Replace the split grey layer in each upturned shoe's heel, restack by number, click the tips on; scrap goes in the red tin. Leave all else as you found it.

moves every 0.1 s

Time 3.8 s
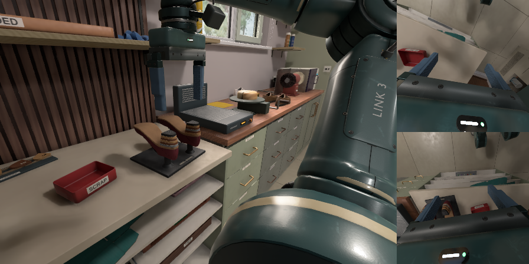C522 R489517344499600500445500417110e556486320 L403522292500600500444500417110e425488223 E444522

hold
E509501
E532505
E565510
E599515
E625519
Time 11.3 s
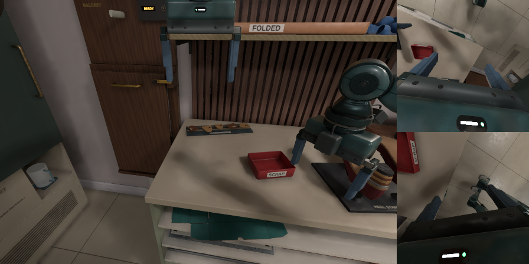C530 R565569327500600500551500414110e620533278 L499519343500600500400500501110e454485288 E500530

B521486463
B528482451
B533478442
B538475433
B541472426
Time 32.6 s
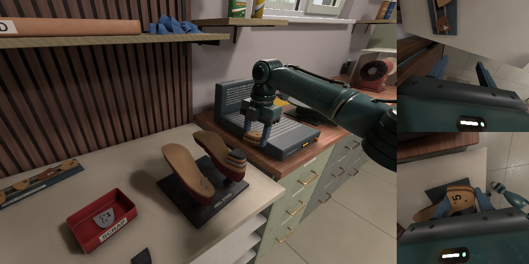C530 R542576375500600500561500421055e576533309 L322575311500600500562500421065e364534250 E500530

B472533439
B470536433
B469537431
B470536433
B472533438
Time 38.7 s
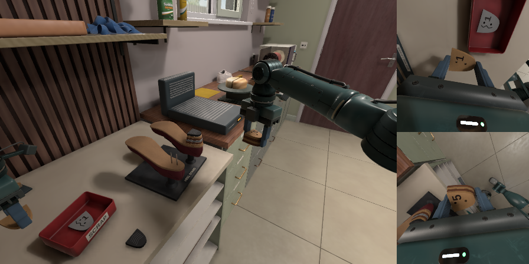C530 R542576375500600500561500421055e577533309 L395593319500600500588500452057e364537250 E500530

L557487507500509499500e510485533
L557487507500509499500
L558487507500509499500
L558487507500509500500
L557487507500509500500
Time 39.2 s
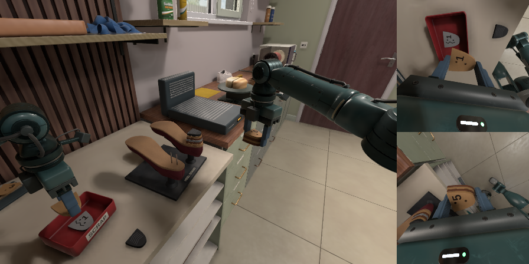C530 R542575375500600500561500421055e577533309 L425586323500600500579500438057e372529269 E500530

L557487507500509499500
L557487508500509499500e532482539
L558487508500509500500
L557487508500509500500
L554488506500508499500
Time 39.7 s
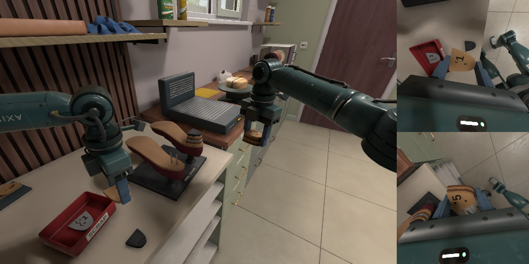C530 R542575375500600500561500421055e576533309 L454580326499600500568500426057e389521290 E500530

L547490506500507499500
L535492504501505499500
L521495503501503500500
L510498501500502500500
hold
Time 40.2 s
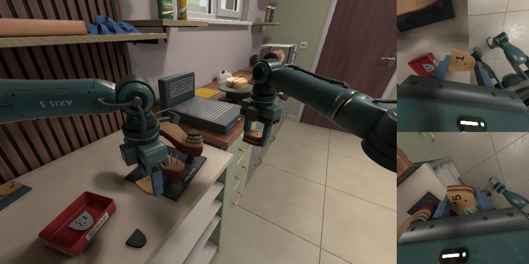C530 R542575375500600500561500421055e577533309 L471576328500600500561500421057e402518298 E500530

L500500500
hold
B501499501
B502497503
B505493508
B508488513
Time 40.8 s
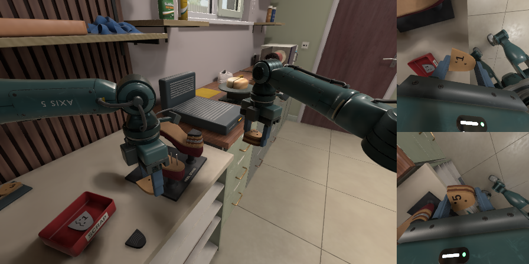C530 R542575375500600500561500421055e577533309 L471576328500600500561500421057e402518298 E500530

B512483519
B516478525
B519474530
B521470534
B523467537
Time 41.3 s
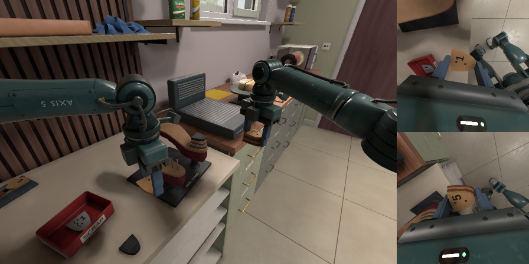C530 R542575375500600500561500421055e577533309 L471576328500600500561500421057e402518298 E500530

B525465540
B526463541
B527462542
B527463542
B527463543
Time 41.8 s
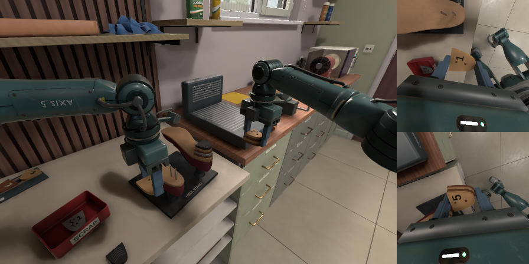C530 R542575375500600500561500421055e576533309 L470576328500600500561500421057e401518298 E500530

B526465541
B525466538
B522469535
B520472532
B517477527
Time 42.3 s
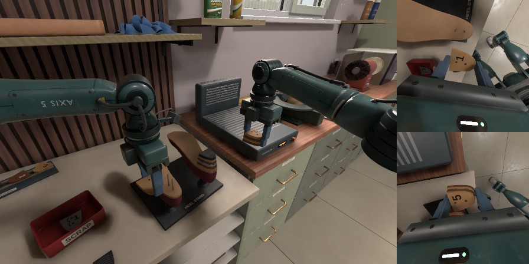C530 R542576375500600500561500421055e576533309 L470576328500600500561500421057e401518298 E500530

B514481521
B510485517
B506490511
B503495506
hold
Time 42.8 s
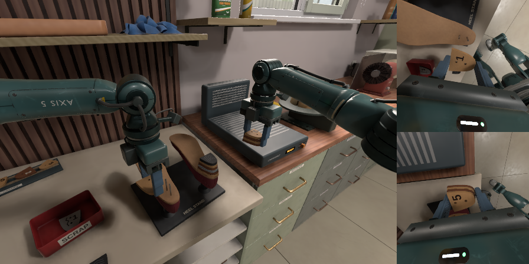C530 R542576375500600500561500421055e576533309 L471576328500600500561500421057e401518298 E500530

hold
hold
hold
L504501503
L509503508
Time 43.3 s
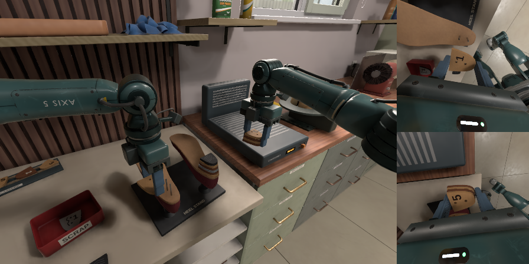C530 R542575375500600500561500421055e577533309 L472576329500600500561500421057e402518299 E500530

L515506514500499500500
L519507517
L516506514
L511506510
L505506505
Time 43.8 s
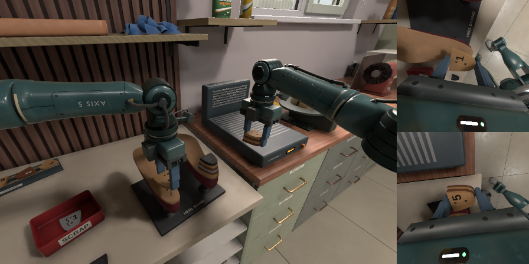C530 R542575375500600500561500421055e577533309 L479580336500600500562500421057e411520304 E500530

L502506502
L500506500
L500506500
hold
hold
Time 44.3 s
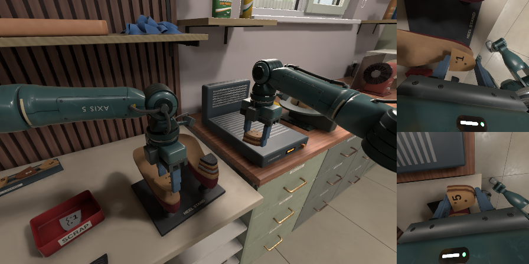C530 R542575375500600500561500421055e577533309 L479582336500600500562500421057e411522304 E500530

hold
L500505499
L500511499
L500518500
L500519501
L500517500
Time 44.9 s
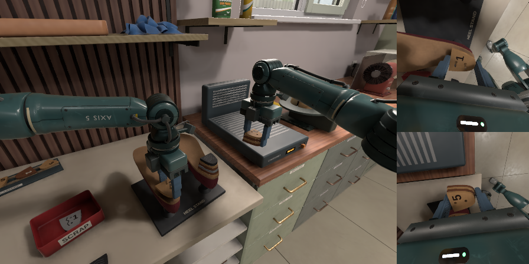C530 R542575375500600500561500421055e577533309 L479588336500600500562500421057e411525305 E500530

L500512500
L500507500
L500504500500500500510
hold
hold
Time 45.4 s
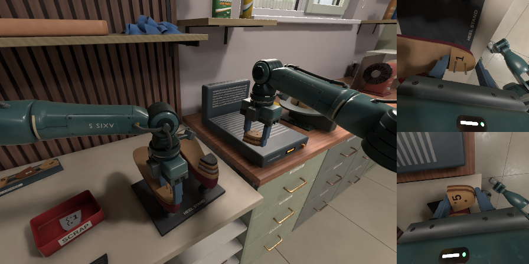C530 R542575375500600500561500421055e577533309 L479592336500600500562500421067e411526306 E500530

hold
L499499501
L499495501
R499500500 L500488501
R496500497 L501478500
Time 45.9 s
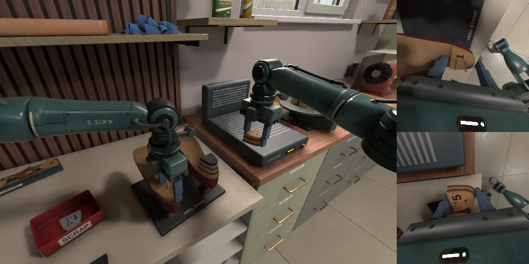C530 R542576375500600500561500421055e577533309 L479589336500600500562500421067e411525305 E500530

R490500493 L500472500
R480500488 L499475500
R470500483 L497484498500500500491
R460501477 L491497493
R454501472 L484509487e483500492
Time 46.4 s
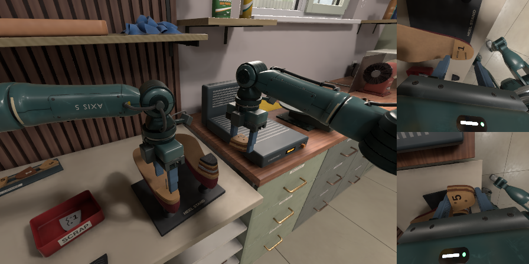C530 R528576366500600500561500421055e576534309 L477581334500600500562500421058e409521303 E500530

R450501470 L476519481
R450501470e483498504 L471525476
R450502470 L468529473
R450501470 L466531472
R449501470 L465531472
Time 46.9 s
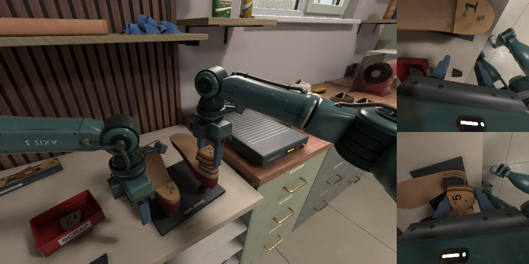C530 R502576351500600500561500421055e567534311 L461594321500600500562500421058e394526295 E500530

R450501470 L466531473
R451502471 L466531472
R452501472e467496500 L466530472500501500500
R457501475 L468528474
R465500479 L473524478e479509473
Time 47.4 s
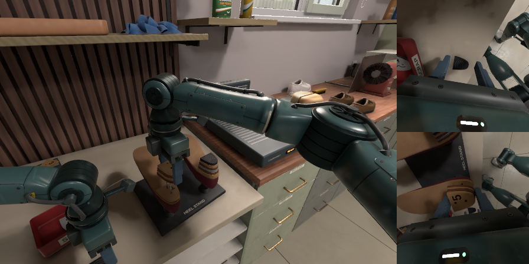C530 R478577336500600500561500421055e550533312 L444610308500600500561500421058e378535280 E500530

R476501486 L481517485
R486500491 L489510491
R494500496 L495505496
hold
L500500500
L500500500
R501500501
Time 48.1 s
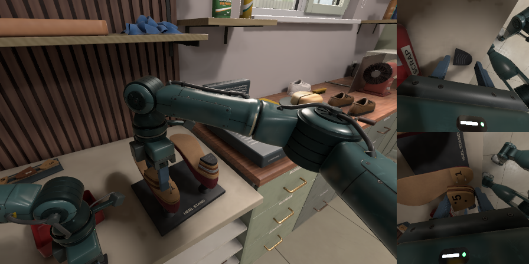C530 R472578333500600500561500421055e544534311 L439614304500600500561500421058e374537274 E500530

R506501503
R511503505500499500500
R513504506
R512505506500499500500
R508506504
